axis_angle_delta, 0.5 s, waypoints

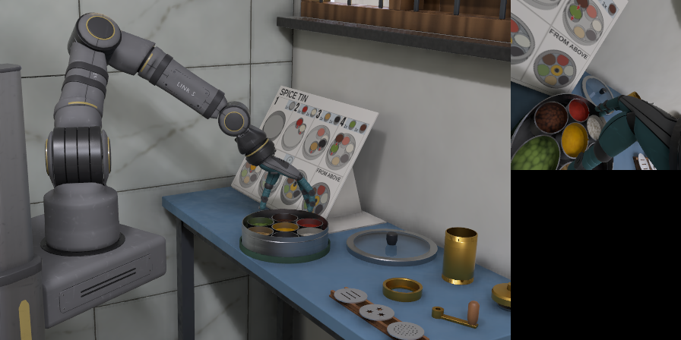R 462 -172 891, 1 -1 -100, 56 -83 1, 81, tips 12 -10 103, 20 89 104, 6 90 106. Base. Camera -802 -1004 1384, 78 56 -27, 59 -81 1

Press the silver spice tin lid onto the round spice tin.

position: 3.2 -5.0 2.2; rotation: -0.04 -0.04 1.00 1.5; gripper: 5.2; thumb: 0.0 1.9 0.1; index: 0.0 -2.0 0.1; middle: 0.0 -1.7 -0.1
base: 0.0 0.0 0.0
